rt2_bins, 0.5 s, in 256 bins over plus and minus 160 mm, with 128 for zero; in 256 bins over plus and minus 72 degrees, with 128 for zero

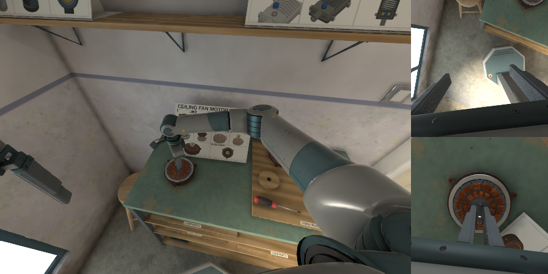R 621 -29 934, 0 0 -100, 99 14 0, 14. L 357 284 1277, 0 0 -100, 0 -100 0, 128. Base. Camera 136 -22 1592, 68 -21 -70, -29 -96 0

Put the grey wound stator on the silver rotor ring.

0 128 128 124 128 128 128 147 128 128 128 128 128 128 0 128 128 128
